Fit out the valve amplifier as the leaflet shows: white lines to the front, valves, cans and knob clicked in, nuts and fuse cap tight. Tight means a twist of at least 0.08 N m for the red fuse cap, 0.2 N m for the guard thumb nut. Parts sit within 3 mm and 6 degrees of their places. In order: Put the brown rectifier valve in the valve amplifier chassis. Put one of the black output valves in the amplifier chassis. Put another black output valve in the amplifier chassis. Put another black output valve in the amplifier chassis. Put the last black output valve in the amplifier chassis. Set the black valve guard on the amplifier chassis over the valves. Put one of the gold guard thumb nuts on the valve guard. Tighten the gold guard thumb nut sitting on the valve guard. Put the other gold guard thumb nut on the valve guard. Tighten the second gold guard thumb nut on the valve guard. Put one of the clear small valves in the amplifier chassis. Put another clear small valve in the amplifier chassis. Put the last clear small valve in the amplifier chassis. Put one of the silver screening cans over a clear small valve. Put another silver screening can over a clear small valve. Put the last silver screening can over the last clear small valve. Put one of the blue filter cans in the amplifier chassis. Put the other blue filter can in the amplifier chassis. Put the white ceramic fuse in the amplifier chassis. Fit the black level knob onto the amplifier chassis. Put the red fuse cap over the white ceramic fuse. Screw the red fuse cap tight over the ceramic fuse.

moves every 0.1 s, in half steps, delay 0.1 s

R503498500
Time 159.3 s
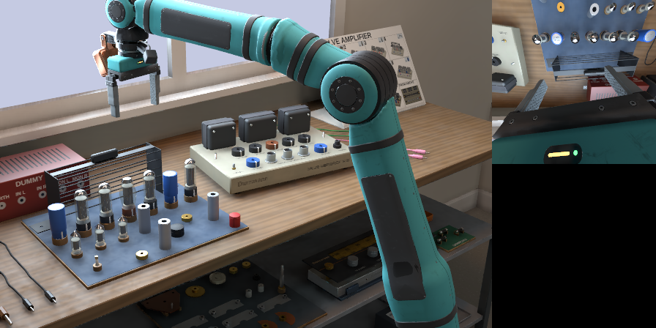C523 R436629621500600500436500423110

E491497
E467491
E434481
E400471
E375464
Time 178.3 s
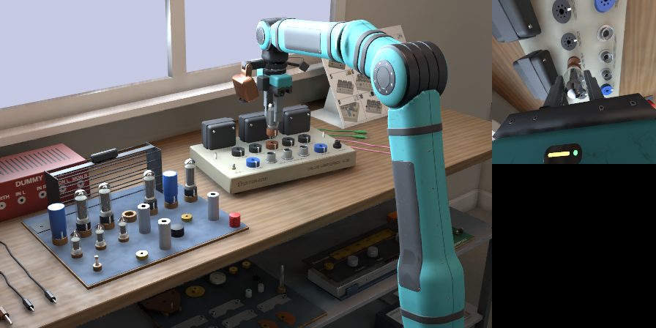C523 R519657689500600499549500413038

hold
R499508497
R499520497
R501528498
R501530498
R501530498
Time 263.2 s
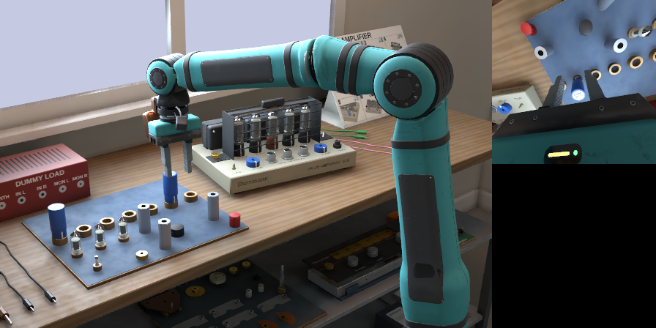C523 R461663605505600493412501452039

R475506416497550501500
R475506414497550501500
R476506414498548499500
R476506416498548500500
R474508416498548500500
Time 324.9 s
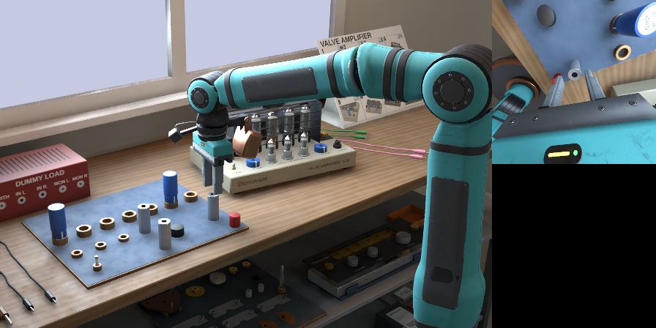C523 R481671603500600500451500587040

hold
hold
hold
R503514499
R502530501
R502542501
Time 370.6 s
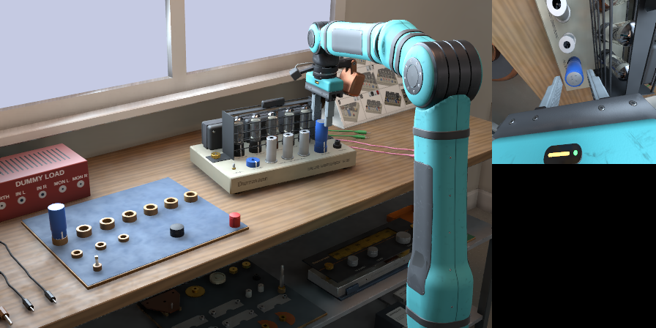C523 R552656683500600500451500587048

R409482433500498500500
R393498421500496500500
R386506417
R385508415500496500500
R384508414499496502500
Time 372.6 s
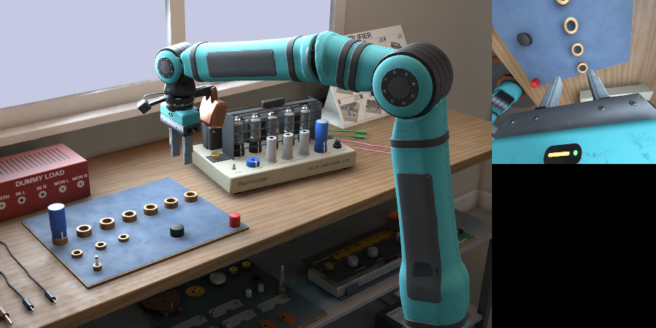C523 R460659618500600501443500582048

R383510416499496502500
R384510415499496502500
R383510416499496502500
R383510416499496502500
R383510417
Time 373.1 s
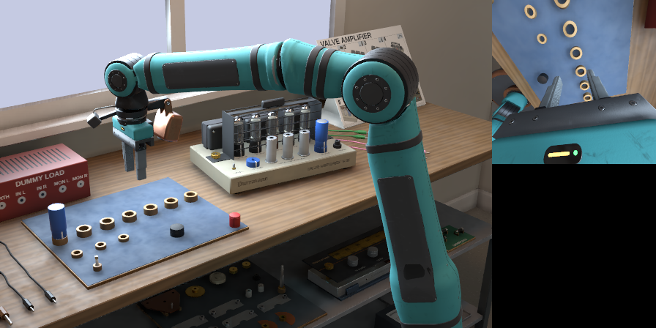C523 R435661600500600500441500581048

R385510417499496502500
R385510419
R387510420500496500500
R399508425
R416506438499496502500
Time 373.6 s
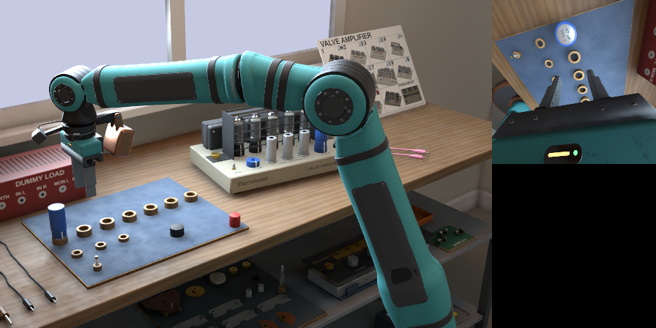C523 R410664582500600500439500579048

R444502459
hold
R491498493
R500496497
hold
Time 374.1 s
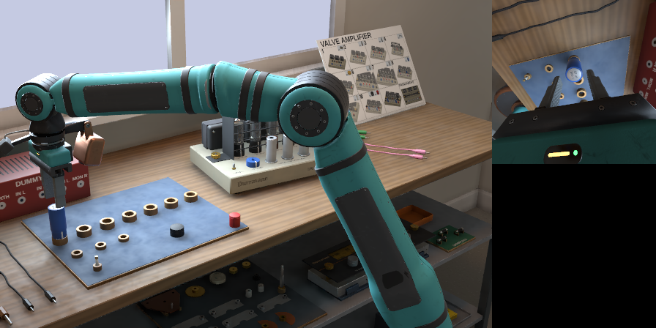C523 R398665574500600500438500578048

hold
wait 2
R504498501
R505498504
hold
hold
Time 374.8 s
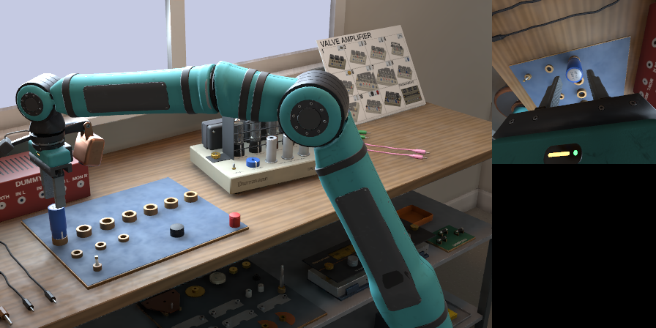C523 R398665574500600500438500578048

hold
R504518501
R504540501
R504556501
R502556501
R502538501
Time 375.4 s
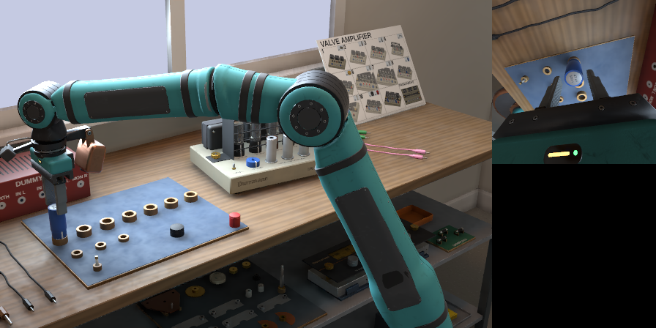C523 R398671574500600500438500578048

hold
hold
hold
R503496500500500500460
R503498500500500500460
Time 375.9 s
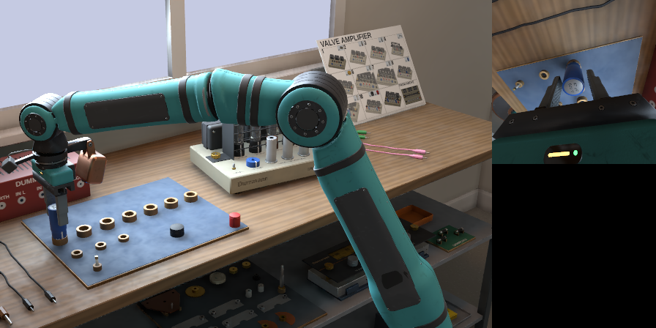C523 R398676574500600500438500578048

R503498500500500500460
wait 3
R503474500
R506452502
R523436516500502500500
R543440532
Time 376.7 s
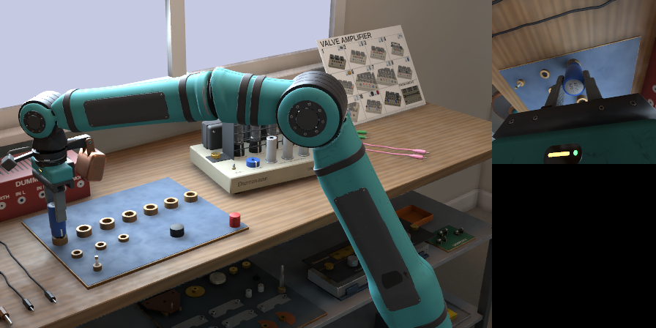C523 R398673574500600500438500578034

R570454553500504500500
R592466570500504500500
R605478580500504500500
R611482582500504500500
R610484584501506498500
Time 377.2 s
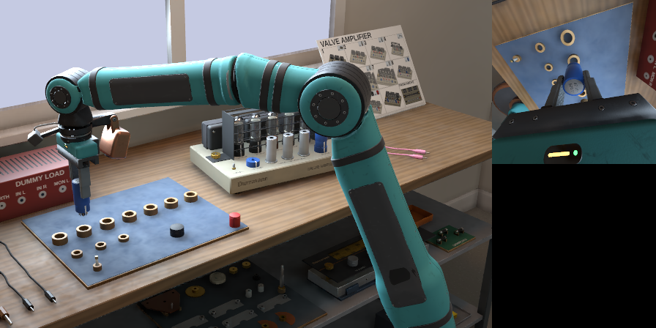C523 R412664585500600500439500580034

R610484583
R610484584503504500500
R611484583502504501500
R610484584500506500500
R610482583
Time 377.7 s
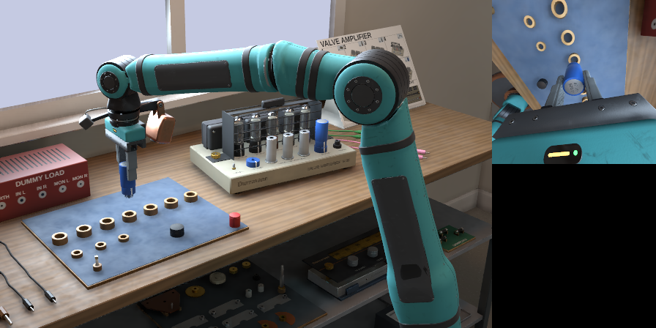C523 R435662603500600500442500582034

R610484584501506498500
R611484583
R610484584503504499500
R611484583501504498500
R610486584501506498500
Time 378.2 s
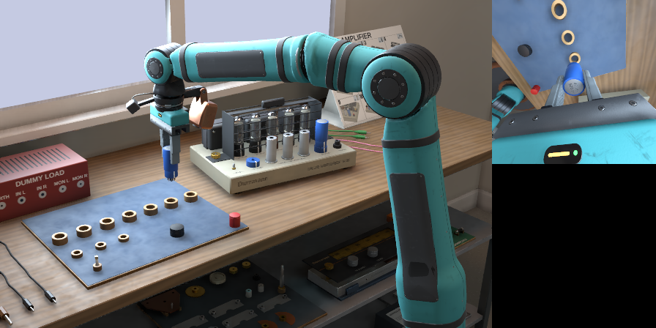C523 R458659621500600500445500584034

R610484584
R610484584500506500500
R609484582
R609484582501506498500
R609486582
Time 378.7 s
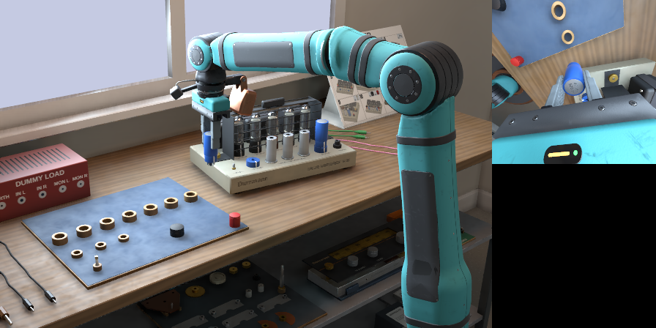C523 R481656639500600499448500586034

R606490580503504499500
R598496574503504499500
R575510558
R552522539501504498500
R526522519
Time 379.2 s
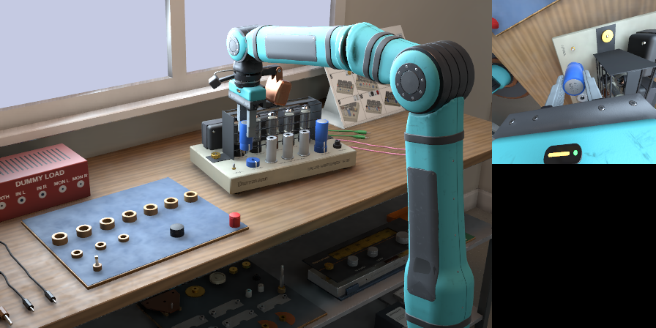C523 R502655655500600500451500587034

R511512509
hold
R501498498
hold
hold
hold
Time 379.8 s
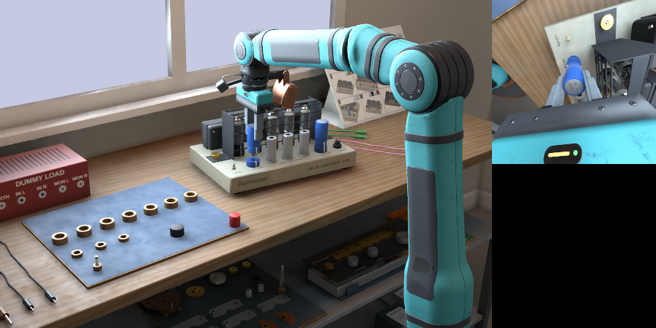C523 R506659658500600500452500588034

hold
R497496496
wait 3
R502498496
hold
hold
R501508498
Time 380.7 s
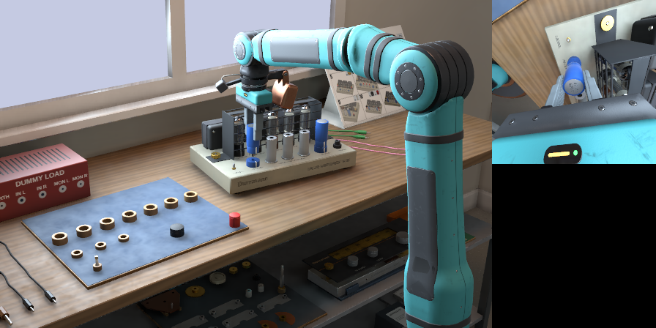C523 R505659657500600500452500588034

R501518498
R501528498
R501530498
R501532498
R501532498
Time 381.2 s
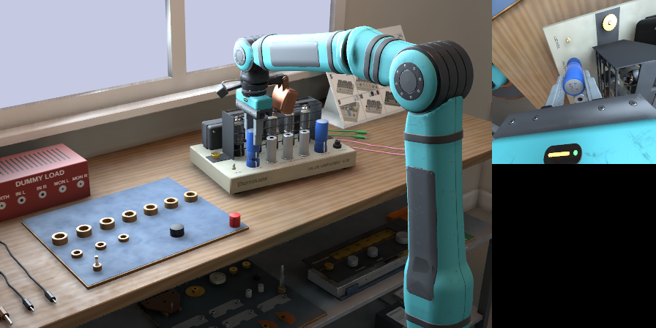C523 R505663657500600501452500588034

R501520498
hold
hold
R502506496
R502496496
R502494496
R502494496500498500500
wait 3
R502494496500498500511
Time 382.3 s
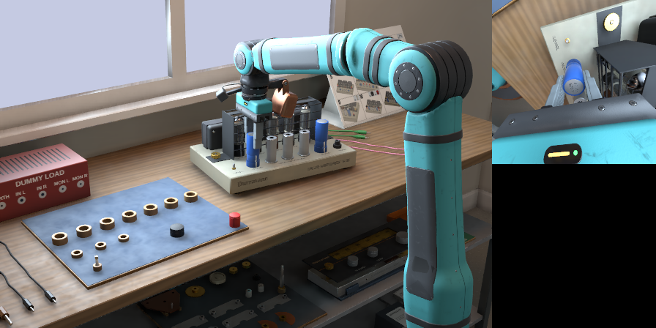C523 R505665657500600500452500588034

hold
hold
R499496497500500500500
hold
hold
R501484498
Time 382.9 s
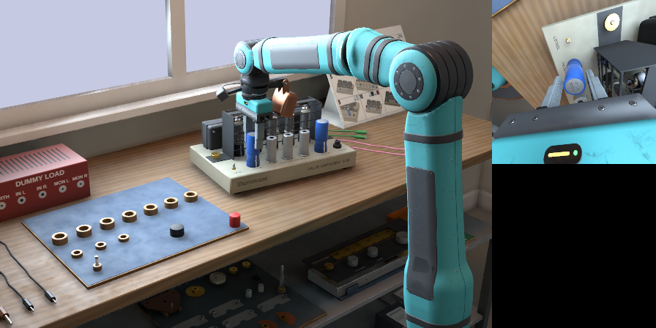C523 R505664657500600500451500587045

R501460498
R498436495
R493422487
R477428467500502500500
R456450439500504500500
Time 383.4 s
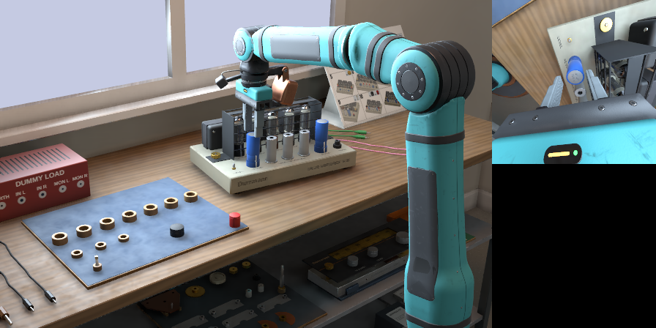C523 R505654656500600500452500587045

R438478413500506500500
R427504395500506500500
R421520388500508500500
R418528383499508502500
R417532384499508502500
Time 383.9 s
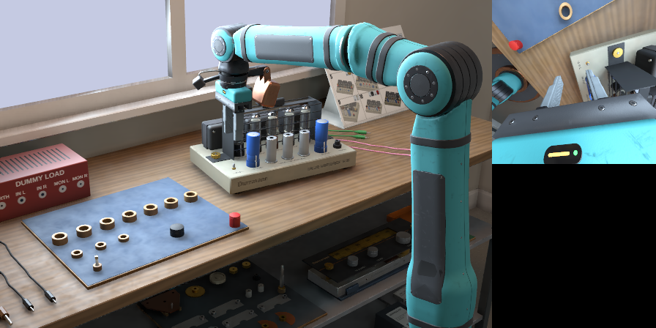C523 R491652637500600501456500590045

R418532385499508502500
R420532385
R418532386497508501500
R418532385497508501500
R418532383497508501500
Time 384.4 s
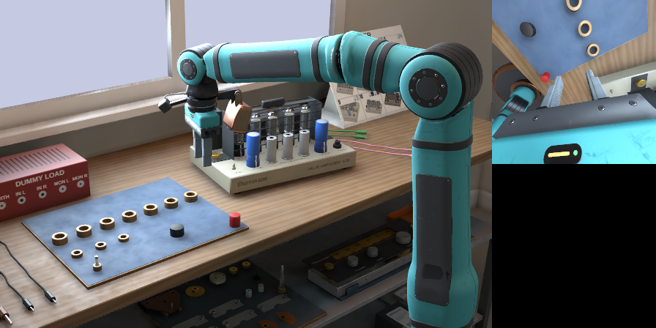C523 R473659613500600501461500592045

R419532384499508502500
R419532385500508500500
R420532385500508500500
R419532386499506502500
R418532385497506501500
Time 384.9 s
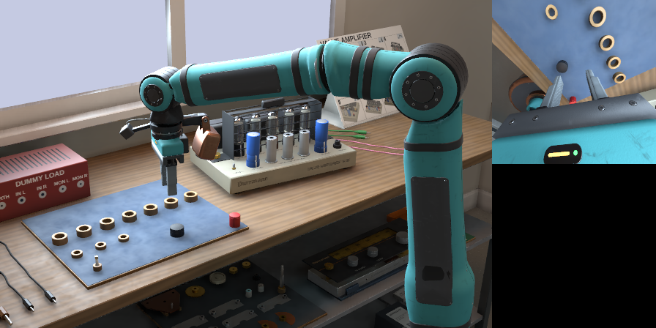C523 R456666589501600501466499594045

R419532387497508501500
R419532385497508501500
R418532385499508502500
R418532386499508502500
R421532388
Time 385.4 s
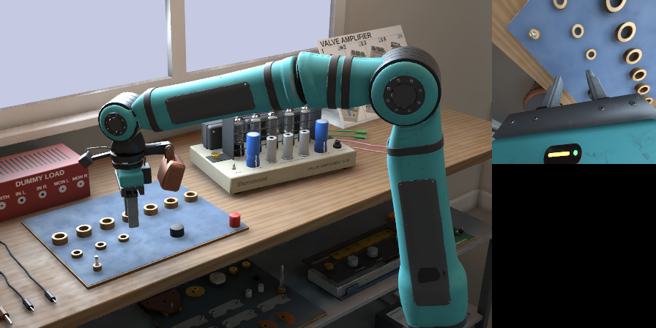C523 R438673565500600501472499596045

R429528400498506501500
R442522417498506501500
R459514443
R479508470
hold
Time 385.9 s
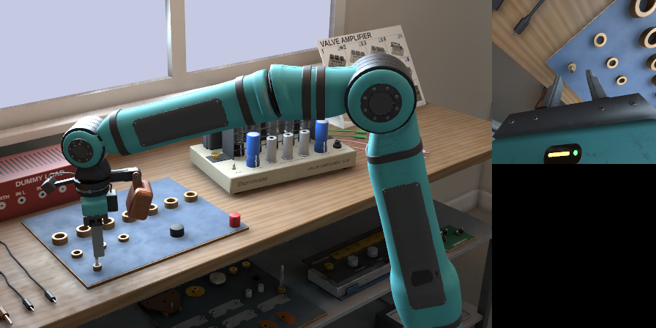C523 R425679547500600500476500597045

hold
hold
R502498499500500500500
hold
R502508500500500500475
R502526500
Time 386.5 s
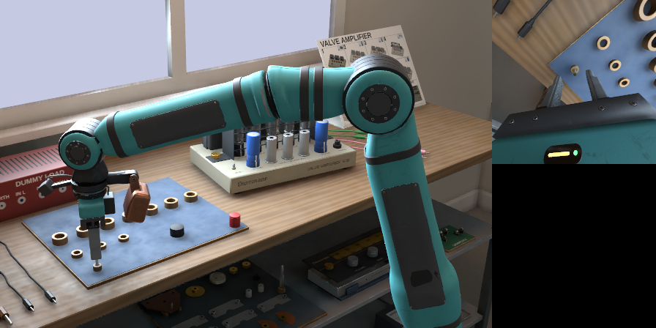C523 R425679546500600500476500597045

R502534500
R502526500
hold
hold
hold
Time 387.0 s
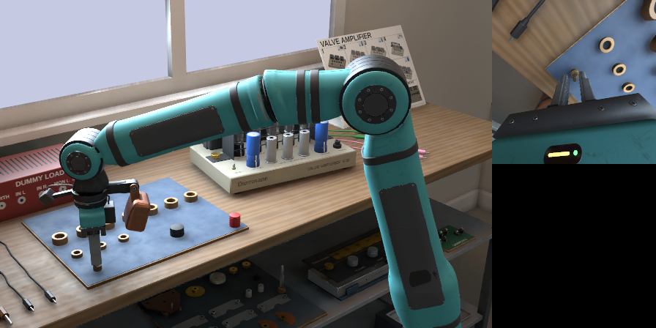C523 R424684546500600500476500597020

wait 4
R504496501
R503496503
hold
hold
hold
R502496500500500500495
hold
R502498499500500500496
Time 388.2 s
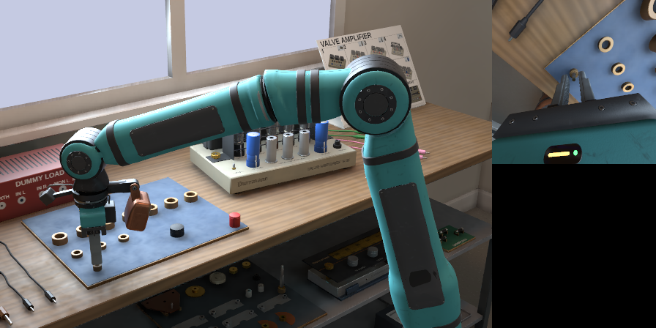C523 R425684547500600500476500597014

hold
R504498499500500500497
hold
R502496500500500500497
hold
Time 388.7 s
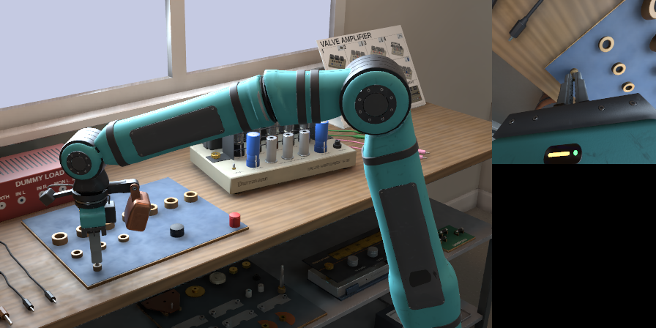C523 R425684546500600500476500597006

hold
R502498500500500502505
hold
hold
hold
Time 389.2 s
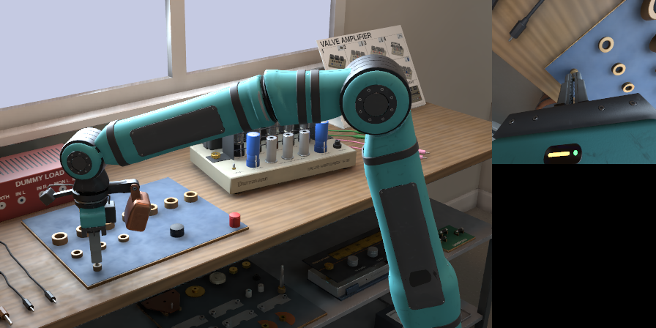C523 R425684546500600500476500597005

hold
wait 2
R504472501
R505448503
R516428512
R528428528
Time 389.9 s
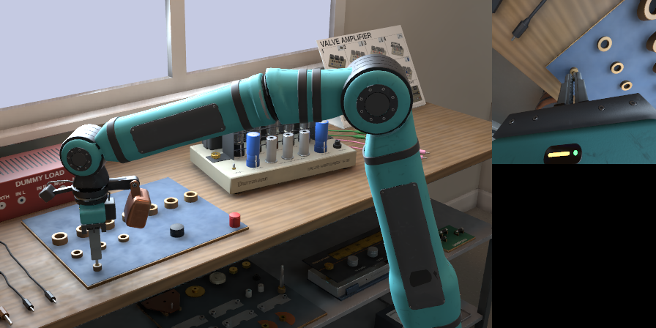C523 R425681547500600500476500597005

R553440552500502500500
R576454577500504500500
R591468590500506498500
R598472598502506499500
R600474599502506499500
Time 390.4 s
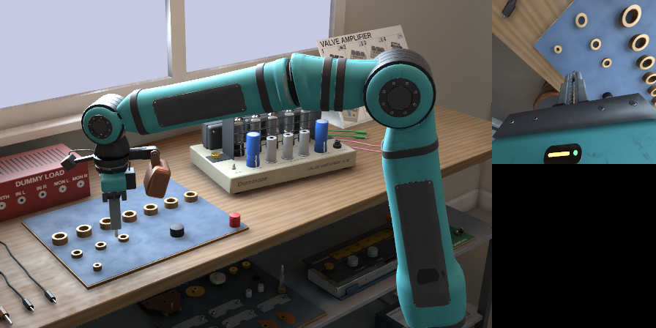C523 R434670556499600499477500597005

R601474600
R602474599500506500500
R600476598
R600476600502506500500
R599474600502506498500
